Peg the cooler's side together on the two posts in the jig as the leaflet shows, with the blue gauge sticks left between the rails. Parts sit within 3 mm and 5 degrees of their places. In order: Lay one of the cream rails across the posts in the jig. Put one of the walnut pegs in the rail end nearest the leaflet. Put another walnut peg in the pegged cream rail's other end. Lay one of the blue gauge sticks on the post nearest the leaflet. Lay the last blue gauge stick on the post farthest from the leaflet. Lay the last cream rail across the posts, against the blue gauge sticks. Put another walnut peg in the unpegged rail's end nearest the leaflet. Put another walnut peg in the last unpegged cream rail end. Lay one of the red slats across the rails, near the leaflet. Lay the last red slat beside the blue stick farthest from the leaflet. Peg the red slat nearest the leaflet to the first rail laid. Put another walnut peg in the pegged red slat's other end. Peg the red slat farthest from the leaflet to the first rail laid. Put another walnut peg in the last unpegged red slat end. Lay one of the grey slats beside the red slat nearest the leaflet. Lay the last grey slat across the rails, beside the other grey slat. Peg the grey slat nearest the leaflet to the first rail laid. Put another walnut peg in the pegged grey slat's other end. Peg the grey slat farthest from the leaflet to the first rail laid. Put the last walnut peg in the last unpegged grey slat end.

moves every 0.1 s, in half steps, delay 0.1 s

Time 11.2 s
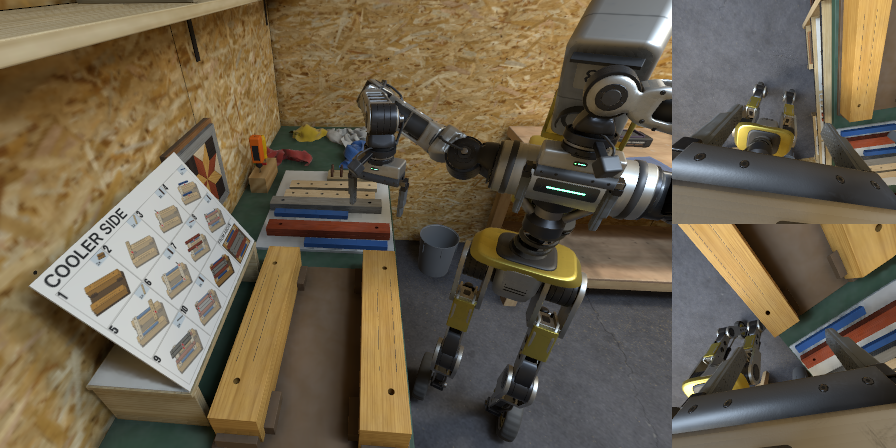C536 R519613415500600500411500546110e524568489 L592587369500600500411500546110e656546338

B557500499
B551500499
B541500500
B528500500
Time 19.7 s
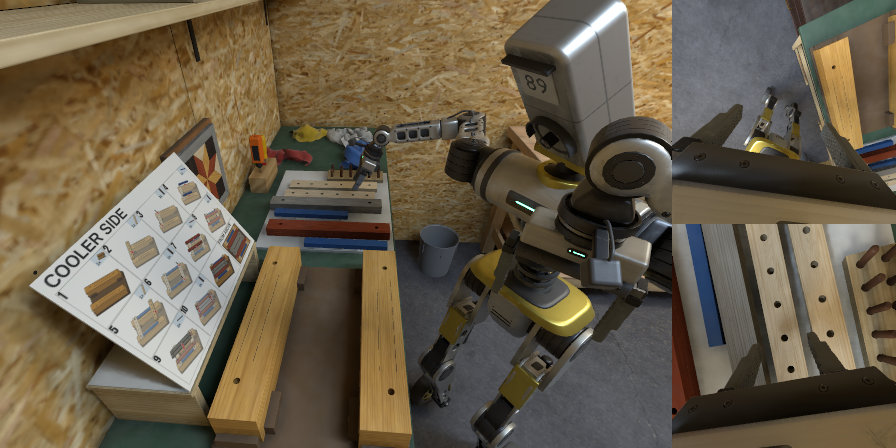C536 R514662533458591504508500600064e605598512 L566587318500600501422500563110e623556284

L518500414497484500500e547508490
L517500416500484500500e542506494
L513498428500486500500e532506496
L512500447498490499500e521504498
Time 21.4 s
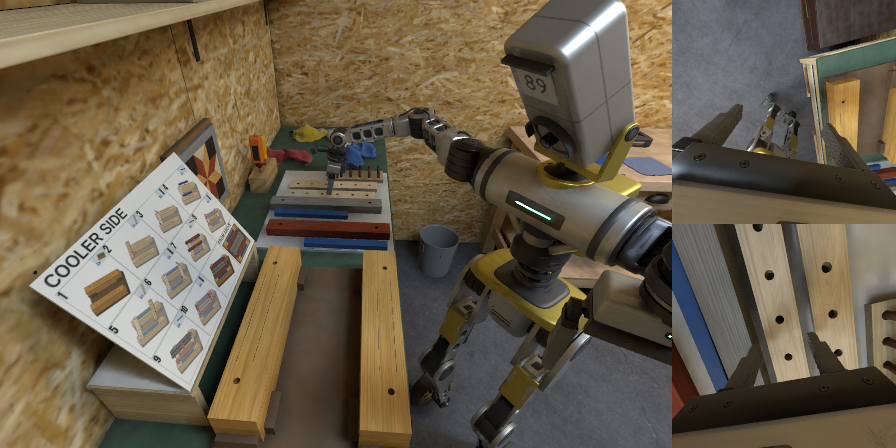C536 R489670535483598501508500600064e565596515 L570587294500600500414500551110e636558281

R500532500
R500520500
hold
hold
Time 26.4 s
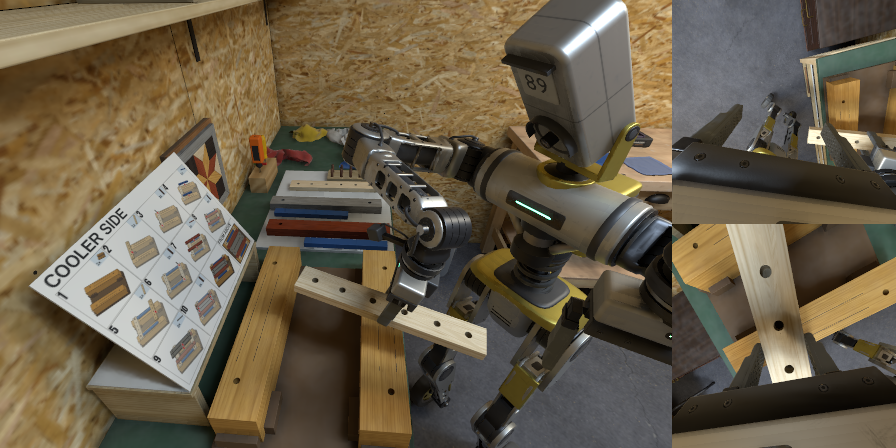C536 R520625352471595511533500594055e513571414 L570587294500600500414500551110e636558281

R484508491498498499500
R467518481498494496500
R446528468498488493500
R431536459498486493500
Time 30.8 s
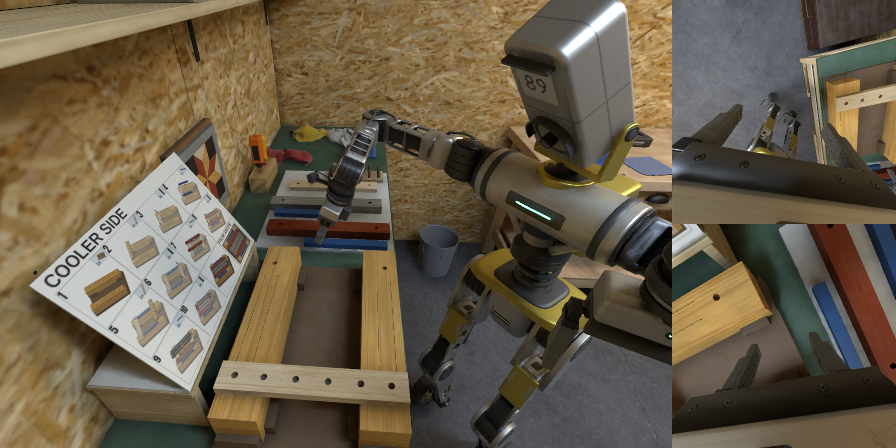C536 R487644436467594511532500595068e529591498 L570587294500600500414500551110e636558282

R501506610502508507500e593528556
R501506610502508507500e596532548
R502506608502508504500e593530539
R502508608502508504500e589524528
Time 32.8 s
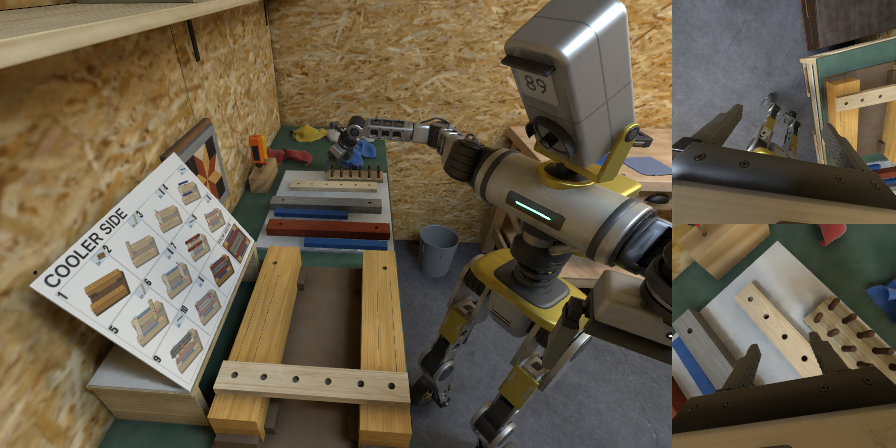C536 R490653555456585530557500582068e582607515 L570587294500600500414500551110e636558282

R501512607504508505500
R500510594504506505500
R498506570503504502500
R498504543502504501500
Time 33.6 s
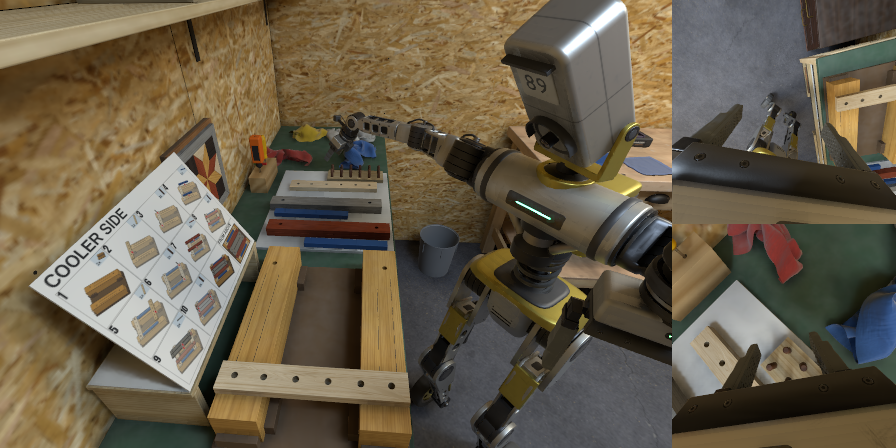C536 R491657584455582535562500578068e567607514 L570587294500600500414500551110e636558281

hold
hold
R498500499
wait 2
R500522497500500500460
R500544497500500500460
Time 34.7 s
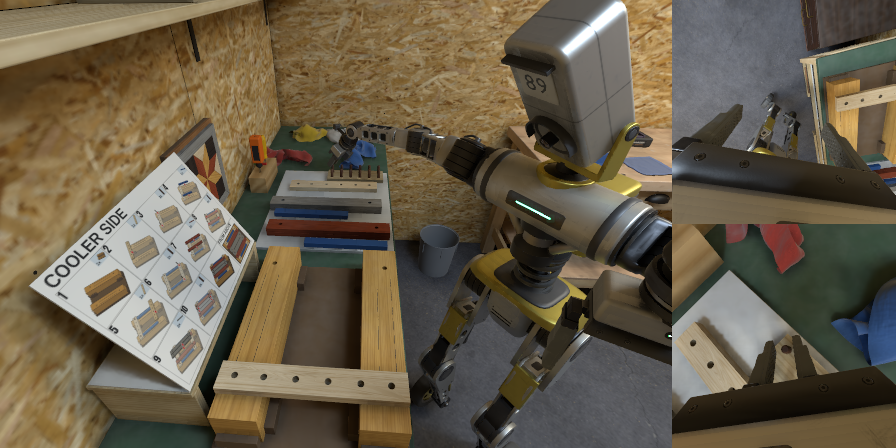C536 R490666583455582535562500578024e566611513 L570587295500600500414500551110e636558281

R500502500
hold
hold
R500498500500500500476
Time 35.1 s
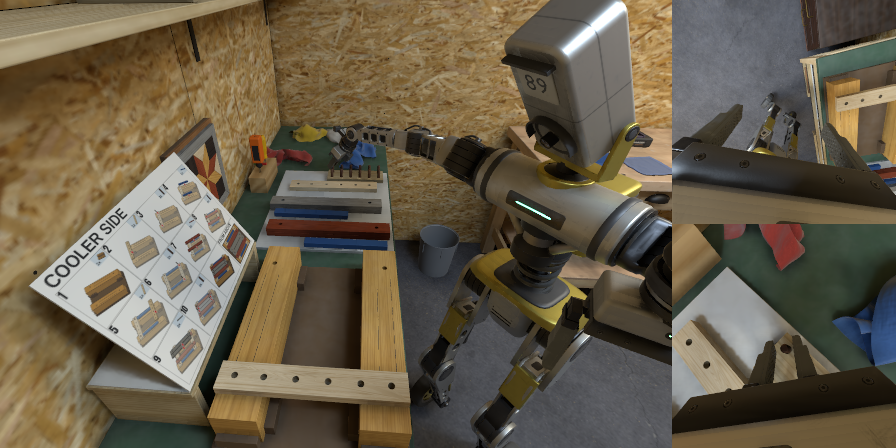C536 R491667583455582535562500578024e565612513 L570587294500600500414500551110e636558281

hold
hold
hold
R500498500
R500478500
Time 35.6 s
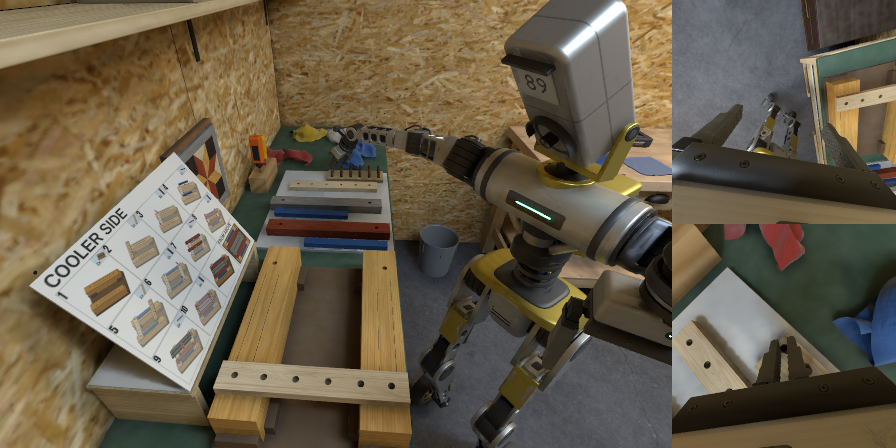C536 R491667583455582535562500578011e566611513 L570587294500600500414500551110e636558281

R500454497
R499430482500498500500
R494420461500496500500
R488436432500492500500
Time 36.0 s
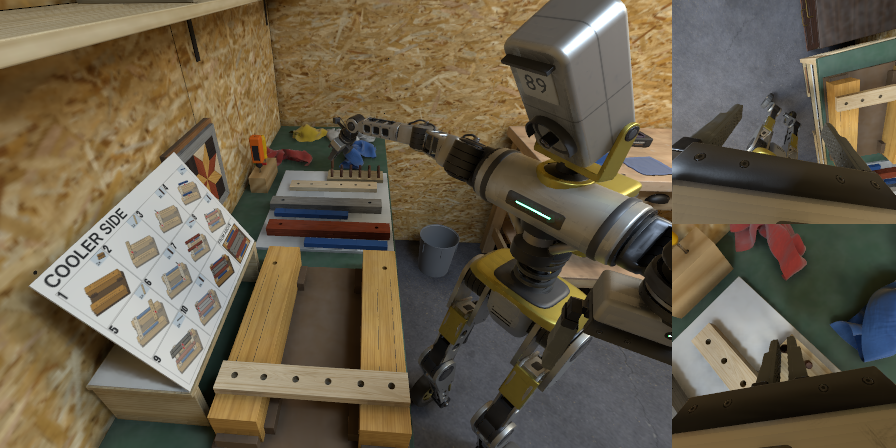C536 R490656581455582535562500579011e569608514 L570587295500600500414501551110e636558281

R483460405500488500500
R479476393500486500500e542502501
R480484389500486500500
R480486389498488499500
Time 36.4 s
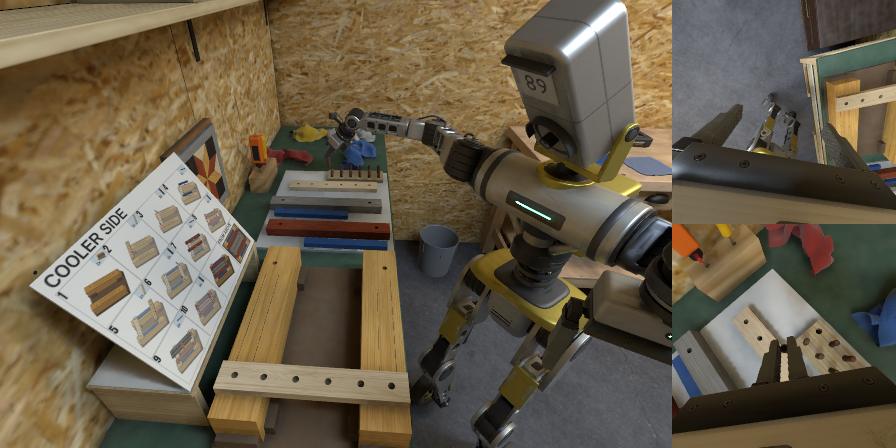C536 R486647561452582532555499584011e579605516 L570587294501600500414501551110e636558282

R480486389497486500500
R480486389497486500500
R480486389500486500500e493500500
R478486387500486500500e486504499
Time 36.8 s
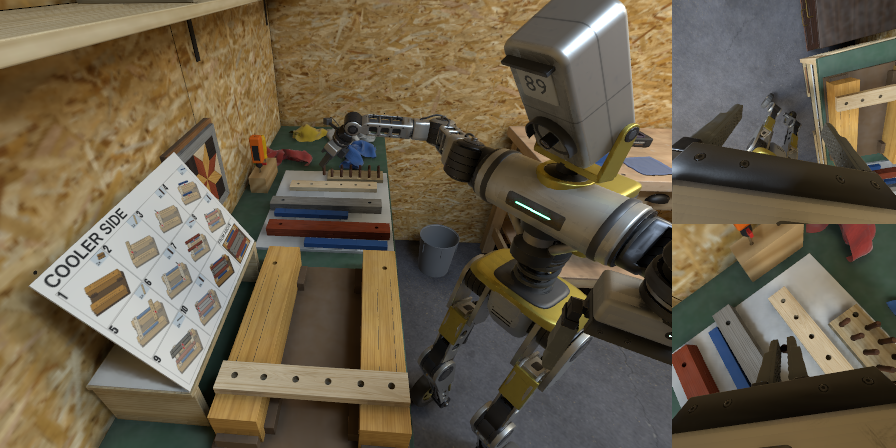C536 R482644537449582527547500589011e582604516 L570587294500600500414500551110e636558282

R478488387498486499500
R480488389498488499500
R480488389500488500500
R482488390500486500500
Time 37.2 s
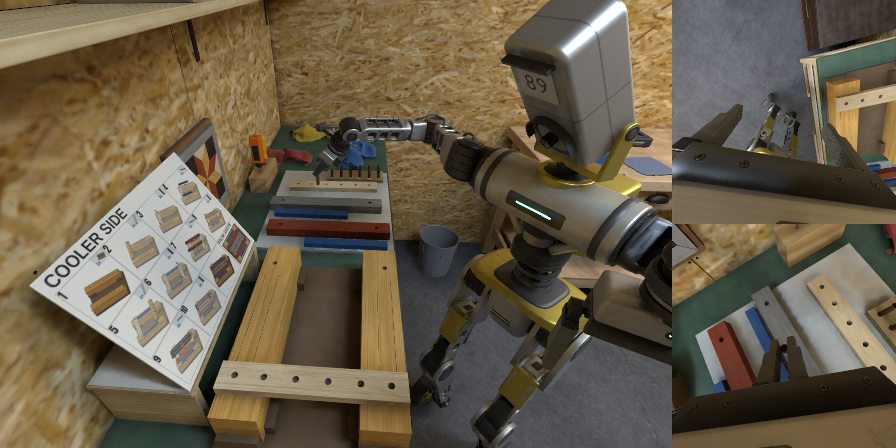C536 R478641513447582522538500592011e578603516 L570587294500600500414500551110e636558281

R482488390498486499500e452496497
R482488390498486499500e445496494
R480488389500486500500e437490491
R480488389500488500500e434486489
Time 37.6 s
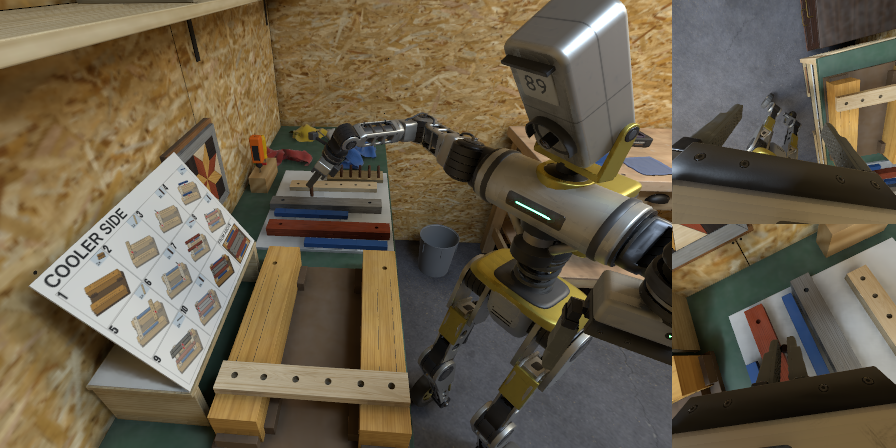C536 R473638489445582517528500596011e568601515 L570587294500600500414500551110e636558282

R482490390500488500500
R480490389499486502500
R483492388498486499500
R482490390498486499500
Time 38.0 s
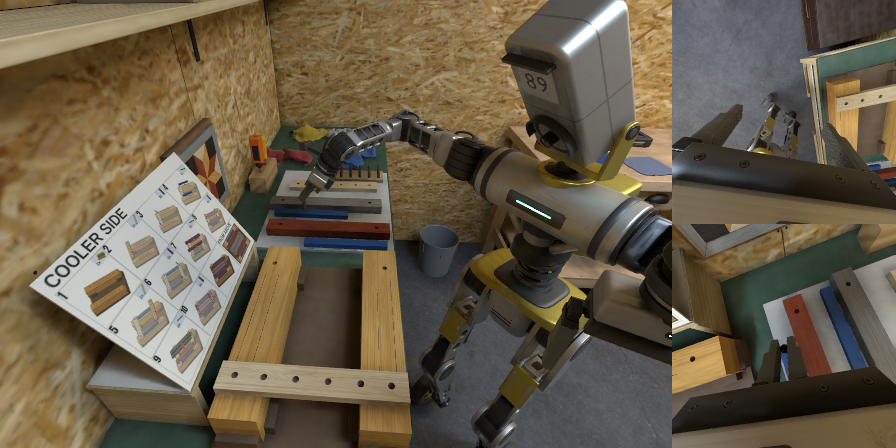C536 R469636465444582511519500598011e552597512 L570587294500600500414500551110e636558281

R482492390500486500500
R480492389500488500500
R480492389500488500500
R482492390499486502500
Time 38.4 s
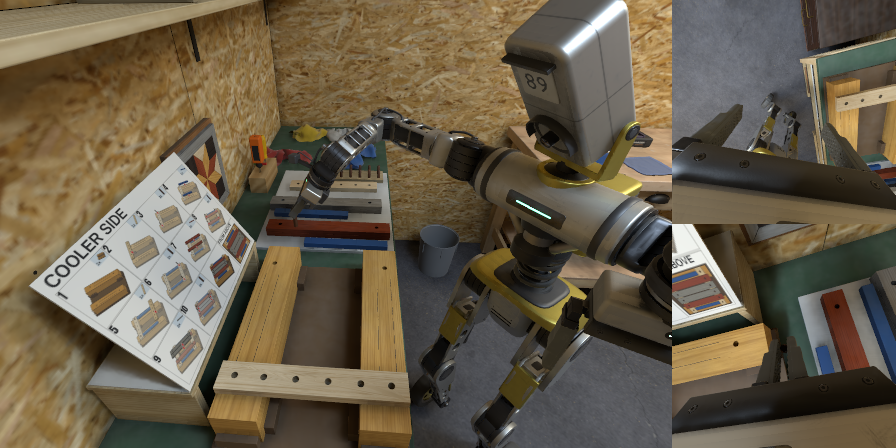C536 R465634440443582506510500600011e534592502 L570587294500600500414500551110e636558281

R482494390499486502500
R482494390500486500500
R483494388500486500500
R483494388500486500500e451478417
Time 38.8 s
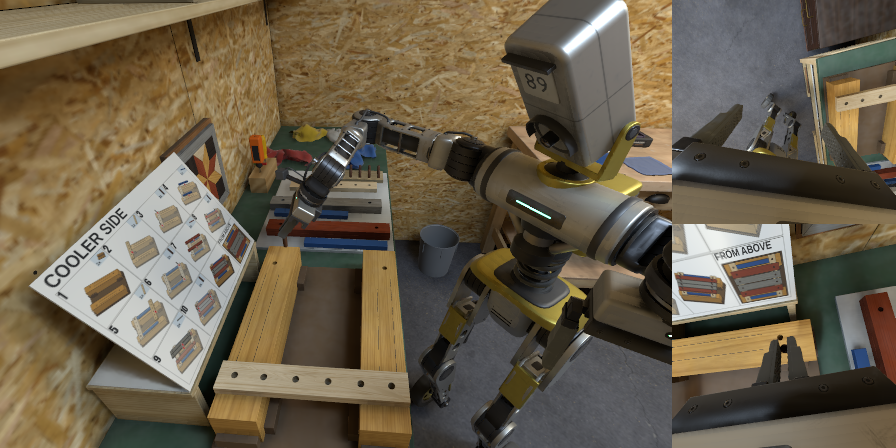C536 R461633416443582500500499600011e518588486 L570587294500600500414501551110e636558281

R482494390499488502500
R482494390499488502500
R483498388498486499500
R483496388500486500500
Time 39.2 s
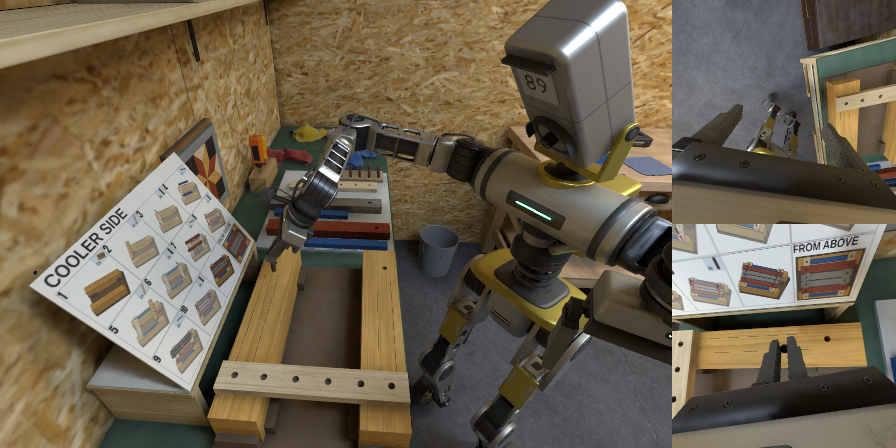C536 R457632395443582496492500600011e509584467 L570587294500600500414500551110e636558281

R483496388499486502500
R482498390499486502500e491492404
R482500390500486500500
R482498390500486500500
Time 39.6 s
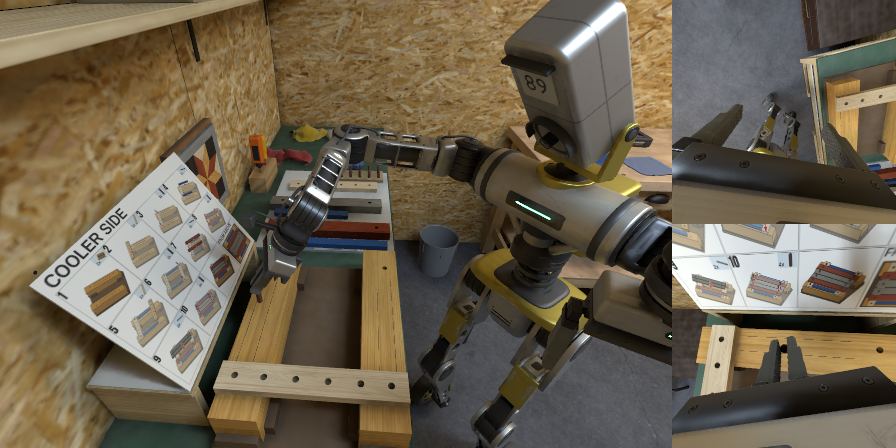C536 R452631368444582489480500598011e504583446 L570587294500600500414501551110e636558282

R482498390499486502500
R482500390499488502500
R481500394499488502500
R485500415499490502500
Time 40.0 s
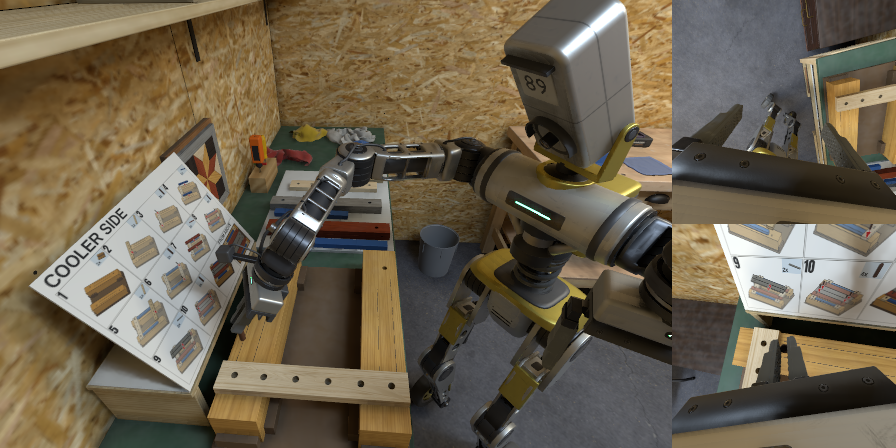C536 R449631344446582484471500596011e507585422 L570587295500600500414501551110e636558282

R489498440499492502500
R492498470
hold
hold
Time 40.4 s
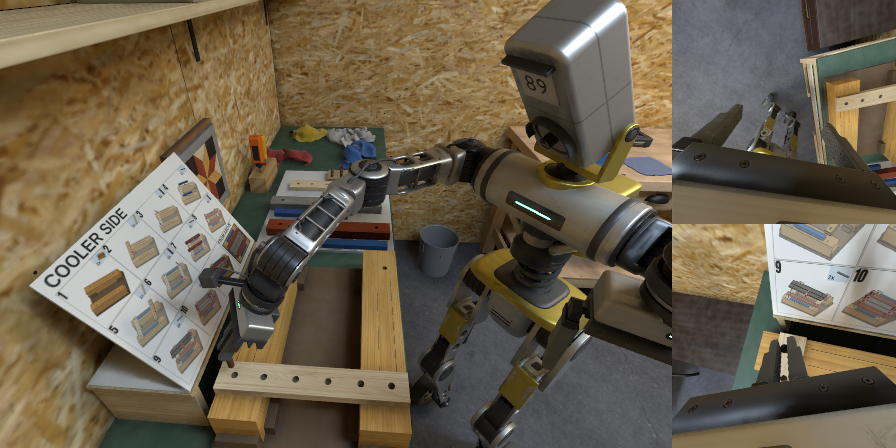C536 R447631333446582481467500594011e513588406 L570587294500600500414500551110e636558282

hold
hold
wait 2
R500498503
hold
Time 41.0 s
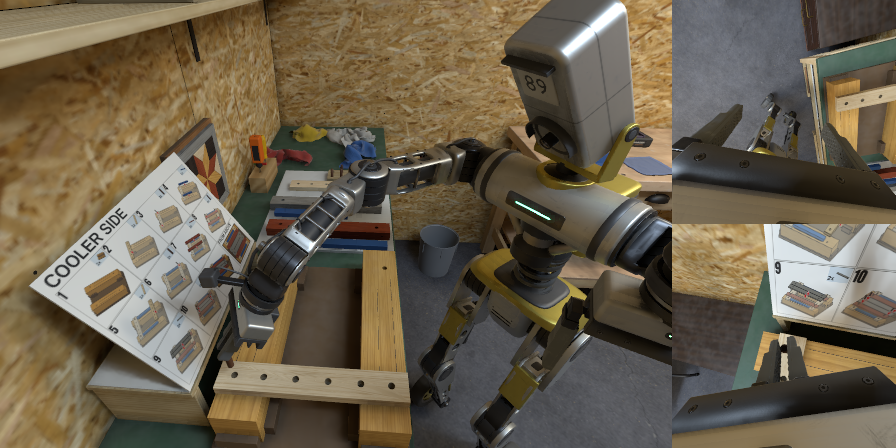C536 R447631333446582481467500594011e513588406 L570587294500600500414500551110e636558282

R500500500
hold
R501502498
R500510500
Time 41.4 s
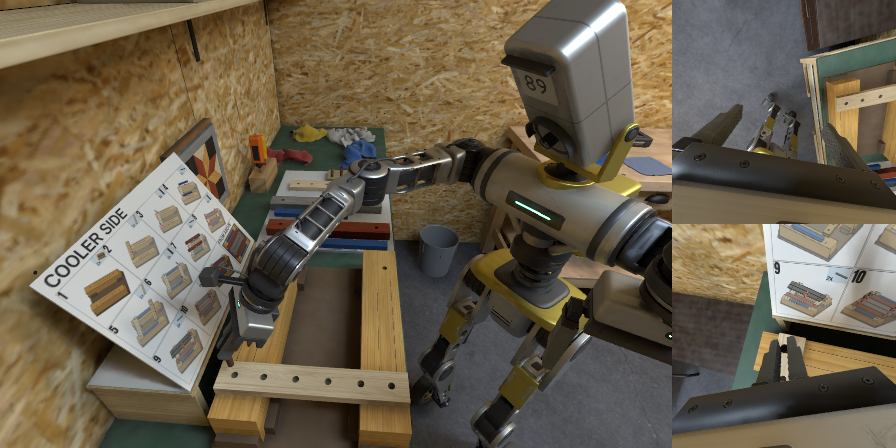C536 R447631333446582481467500594011e513588406 L570587294500600500414500551110e636558282

R500520500
R500530500
R500534500
R498532499
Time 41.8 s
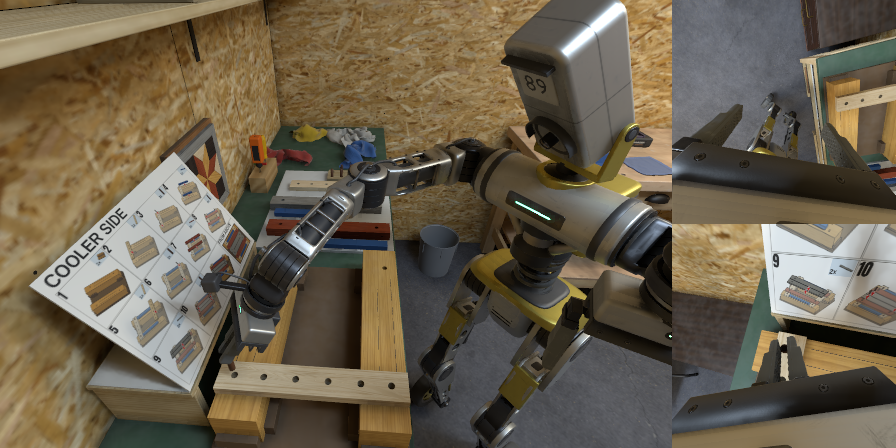C536 R447635333446582481467500594011e513590406 L570587294500600500414500551110e636558282

R500530500
R501530498
R501530498
R501528498e502506497
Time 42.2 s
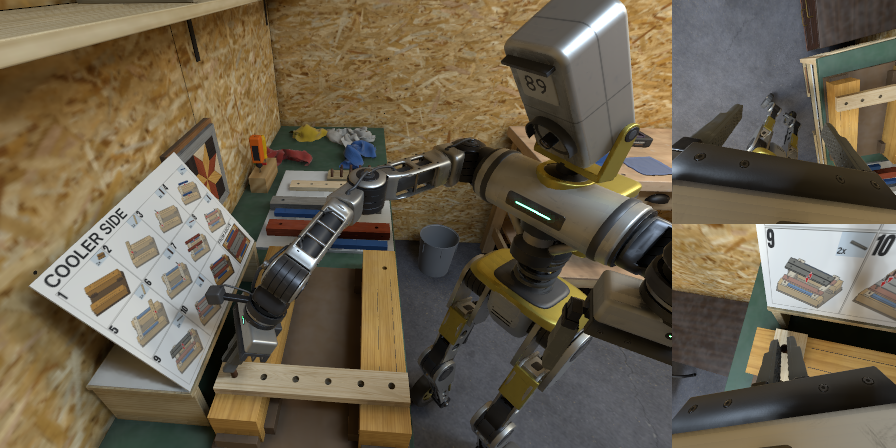C536 R447642333446582481467500594011e513593406 L570587294500600500414500551110e636558282

R500524500
R500520500
R502518501
R500510500
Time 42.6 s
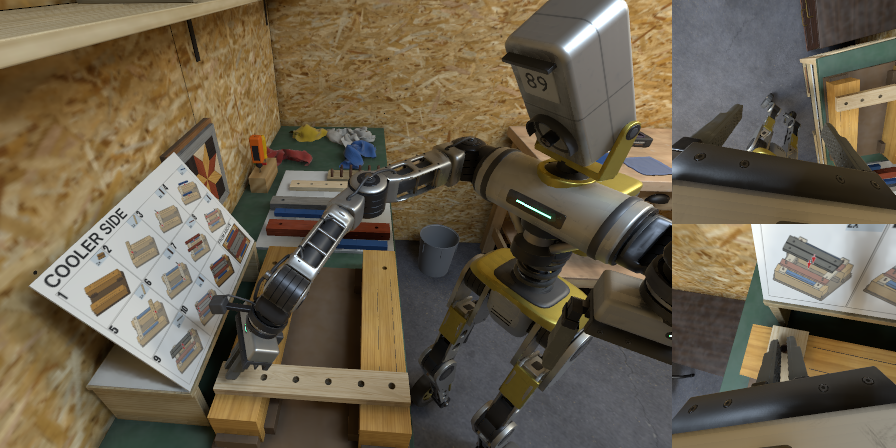C536 R447647333446582481467500594011e514595405 L570587294500600500414500551110e636558281

hold
hold
hold
R500502500
hold
hold
hold
R500500500
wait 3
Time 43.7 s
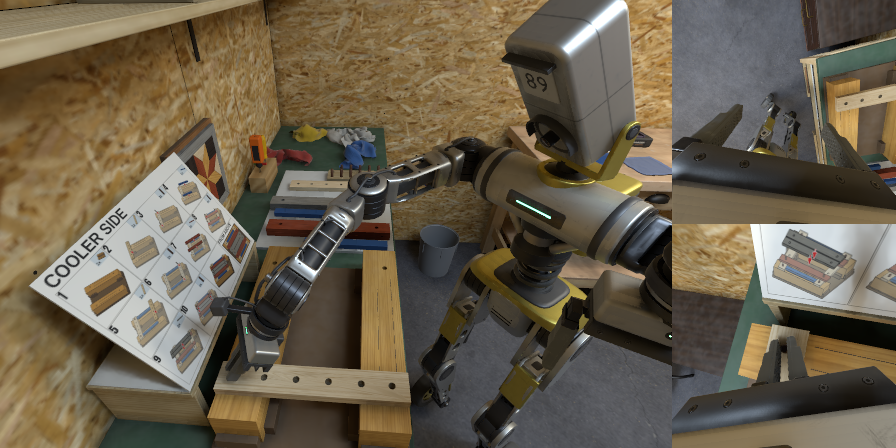C536 R447648333446582481467500594011e514595405 L570587294500600500414500551110e636558281

R500500500500500500515
R500502500
hold
hold
R500496500
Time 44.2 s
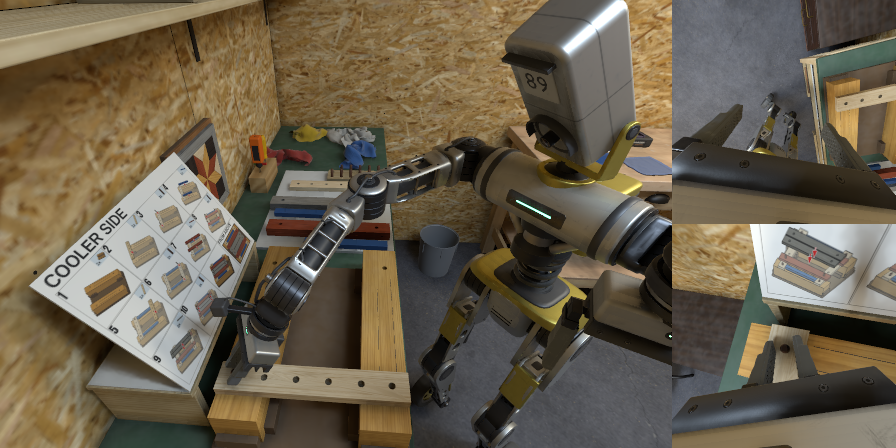C536 R447648333446582481467500594026e514596405 L570587294500600500414500551110e636558281

R500476500
R501456508
R510448537501502498500
R518454570501506496500
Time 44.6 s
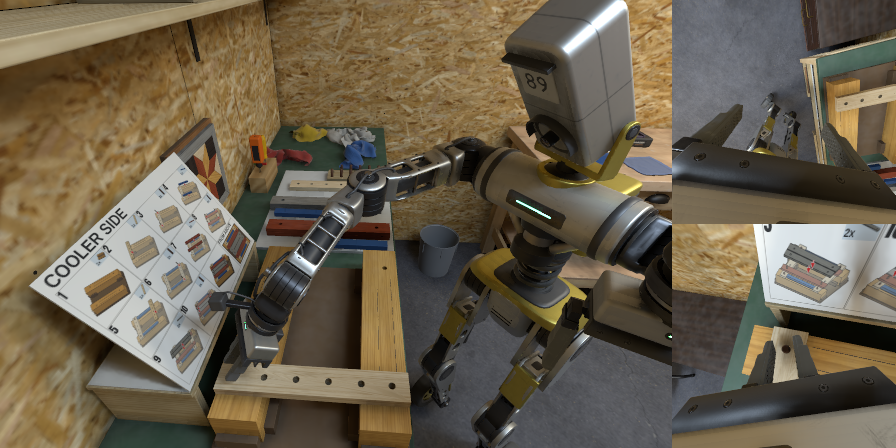C536 R447643334446582481467500594026e513593407 L570587294500600500414500551110e636558281

R525474595501510496500
R531494607501510496500e471476615
R533502611502510494500e480484609
R533504611502512494500e491488607
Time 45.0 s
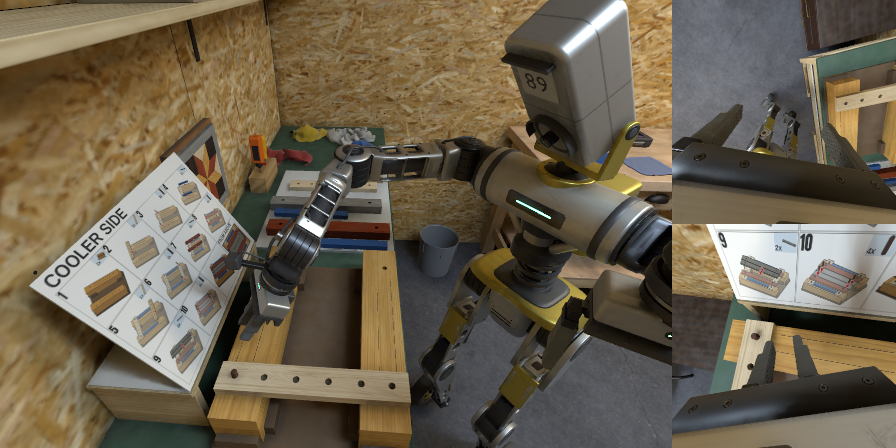C536 R452637352446583484472500596026e505587429 L570587294500600500414500551110e636558281

R531504610502512494500e499494603
R533506611502510494500
R531504610502510494500
R532504612502512494500
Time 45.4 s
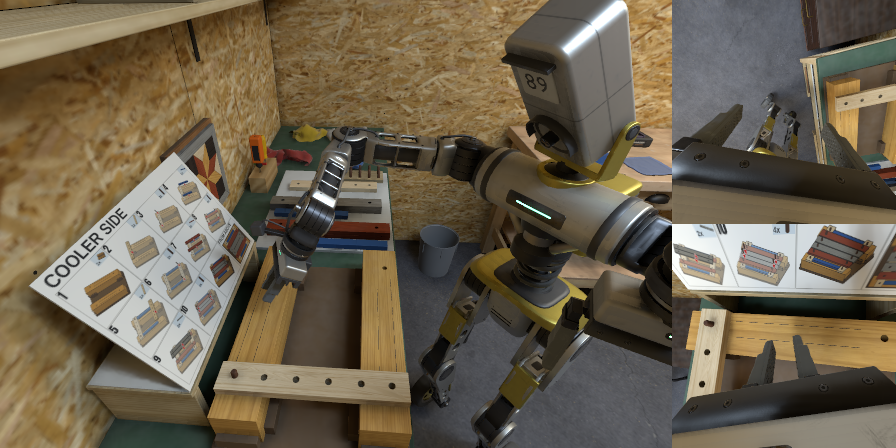C536 R459637375448585489480500598026e505586452 L570587294500600500414500551110e636558281

R533504611502512494500
R531506610502512494500
R531506610502510494500e541502590
R530506611502510494500
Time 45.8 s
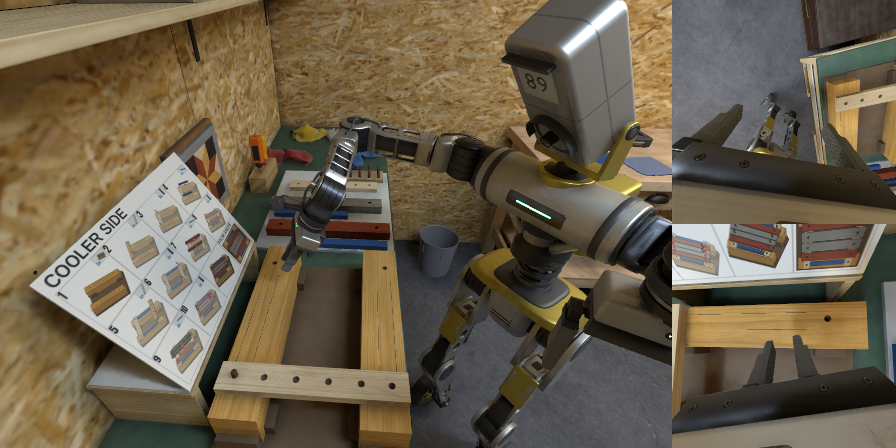C536 R466638399451587494488500599026e510587473 L570587294500600500414500551110e636558281

R533506611501512496500
R533506611501512496500
R531506610502510494500
R531508610502510494500
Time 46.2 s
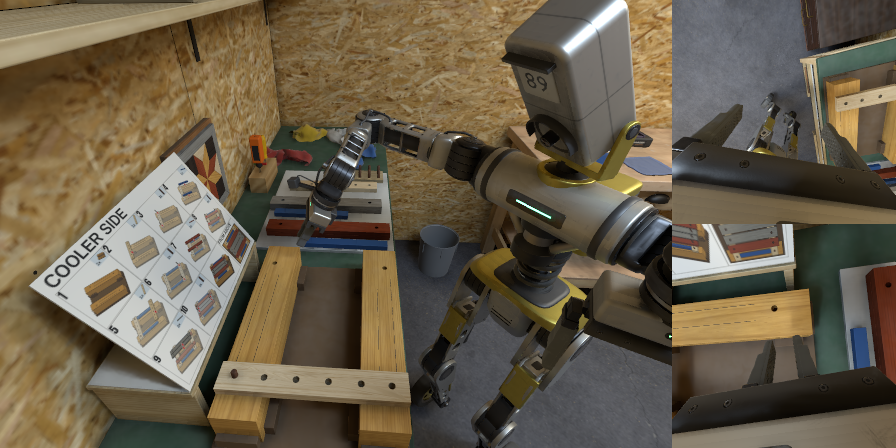C536 R473639423453588498496500600026e523589492 L570587294500600500414500551110e636558281

R532508608501512496500
R531508607501512496500
R531508607499510494500e595524550
R532508608499510494500
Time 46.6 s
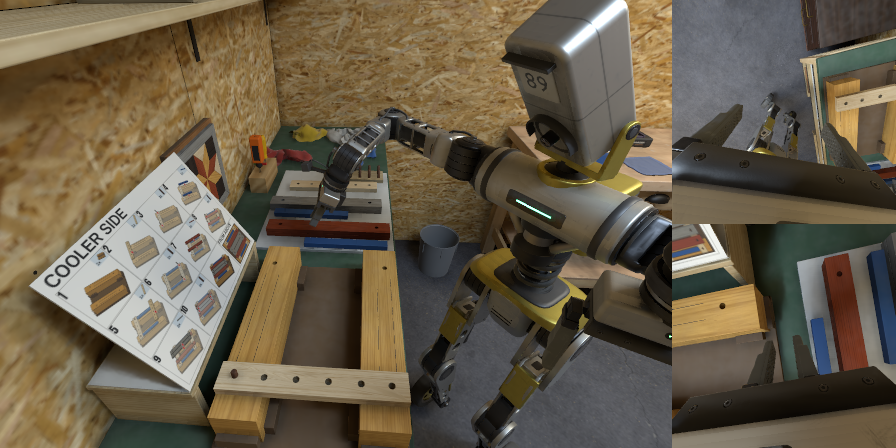C536 R480640443456590501503500600026e542593507 L570587294500600500414500551110e636558281

R532508608501510496500
R531508610501510496500
R530510608501512496500e590518516
R531510607501512496500e583516509
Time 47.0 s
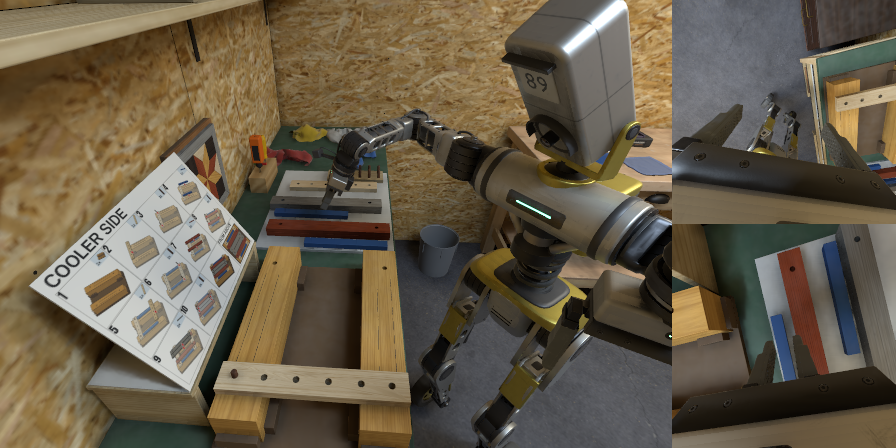C536 R487642470459591504511500599026e564598515 L570587294500600500414500551110e636558281

R531510607499510494500e581516505
R532510608499510494500
R532510608501512496500
R531512607501512496500
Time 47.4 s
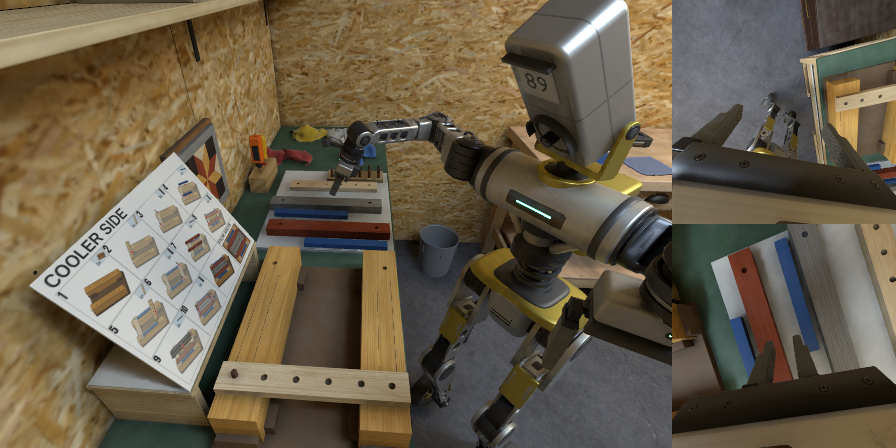C536 R494644493463593506518501598026e581601516 L570587294500600500414500551110e636558281

R531512607501510496500e546504494
R532512608501510496500e535510493
R531514607498510496500
R531514607498510496500
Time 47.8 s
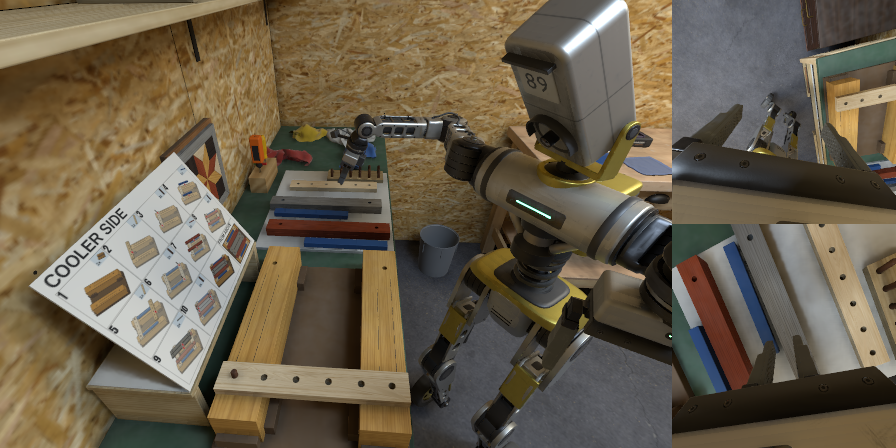C536 R502647516467594509526500597026e592602515 L570587294500600500414500551110e636558281

R531516607501512496500
R532516605501512496500
R532516605500510497500e494506501
R531516607500510497500e486506502
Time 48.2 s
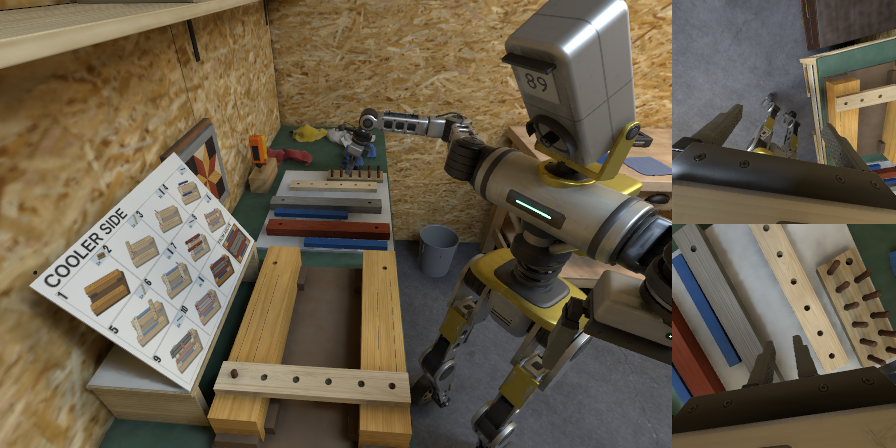C536 R509650539470595510534500594026e594601514 L570587294500600500414500551110e636558281

R531518607499510494500e476506502
R532518605499510494500e464502506
R530518604501510496500
R527518599500510497500
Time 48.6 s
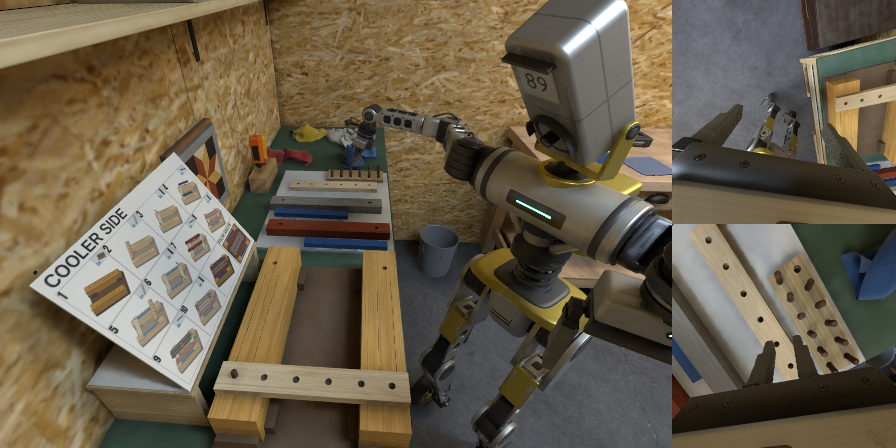C536 R516654562474596511540501591026e589603515 L570587294500600500414500551110e636558281

R521514580500510497500
R514510555
R507504528
R501500508501502498500
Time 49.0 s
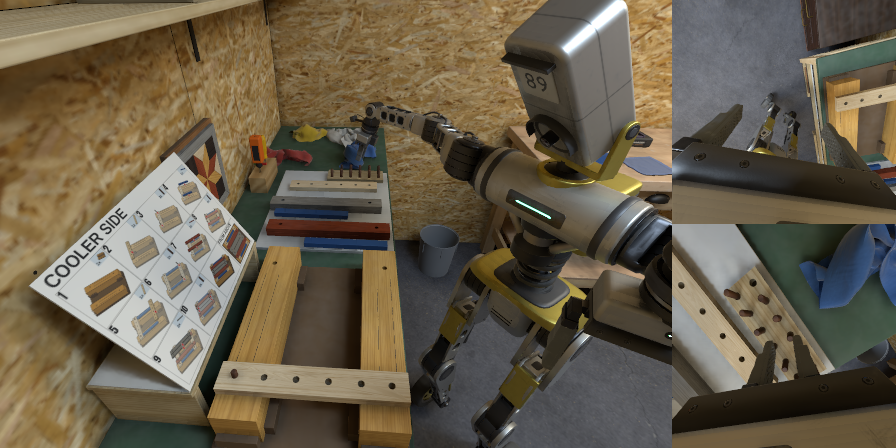C536 R521657579476597511546501589026e578602516 L570587295500600500414500551110e636558281

hold
hold
R498522499
R498544499
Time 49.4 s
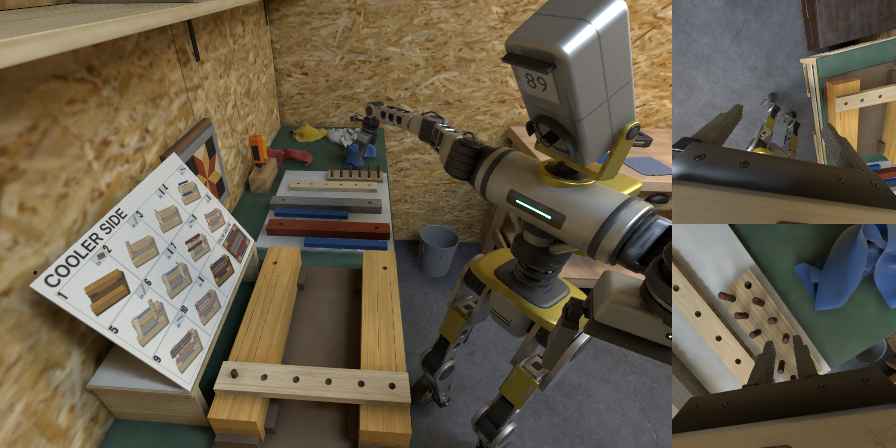C536 R521657581477597512547500588026e576602516 L570587294500600500414500551110e636558281

R500550500
R500542500
R500526500
hold
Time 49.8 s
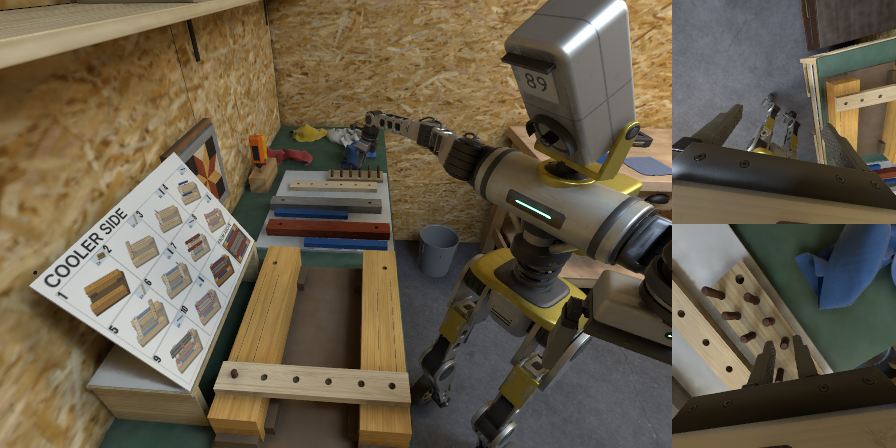C536 R521666581477597512547500588026e575606515 L570587295500600500414500551110e636558281

hold
hold
R500500500500500500474
hold
hold
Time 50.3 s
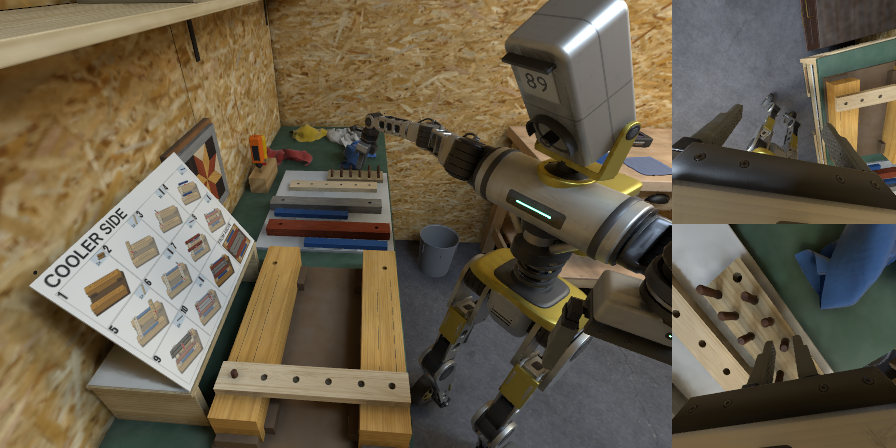C536 R521668581477597512547500588026e574607515 L570587294500600500414500551110e636558281

hold
R500488500
R500466500
R498440489500496500500
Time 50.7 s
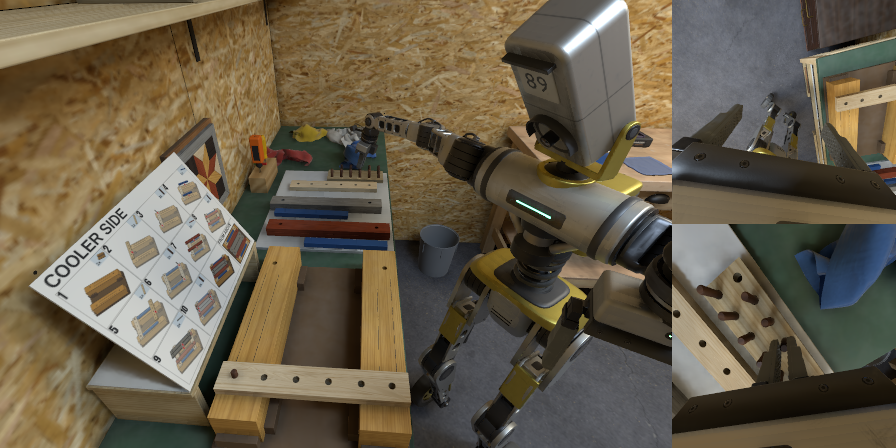C536 R521667581477597512547500588010e575606515 L570587294500600500414500551110e636558281

R494420471500492500500
R489426445500486500500
R481450414500478500500
R477474396500474500500
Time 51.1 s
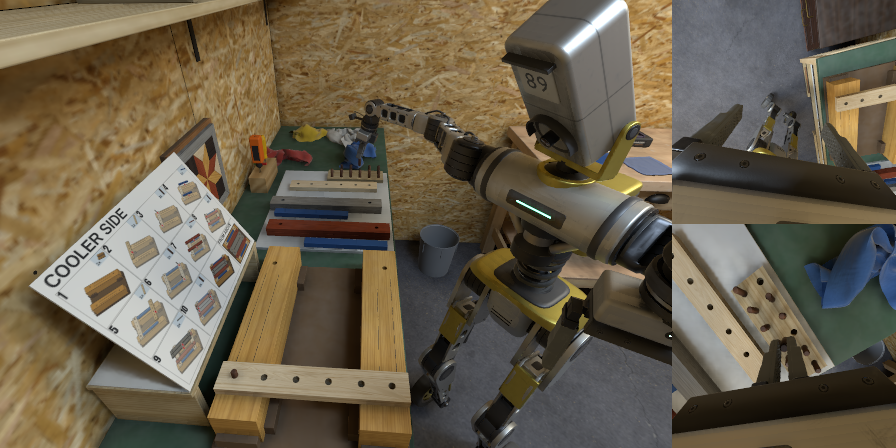C536 R520652574477597511541500591010e582601516 L570587294500600500414500551110e636558281

R477484389497472500500
R477486386497470500500
R478486385497470500500
R479488386498470499500
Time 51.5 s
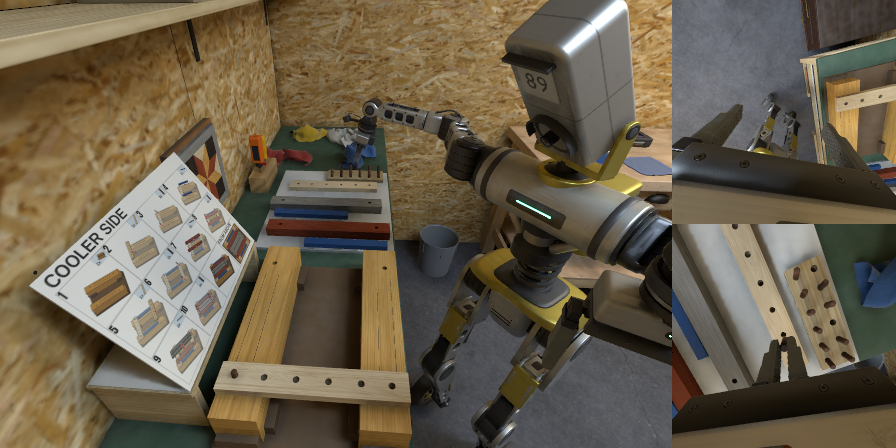C536 R515647551475597506522499598010e592600515 L570587294500600500414501551110e636558281

R481488387498470499500
R481488387497470500500
R482488385499470502500
R483488384500470500500
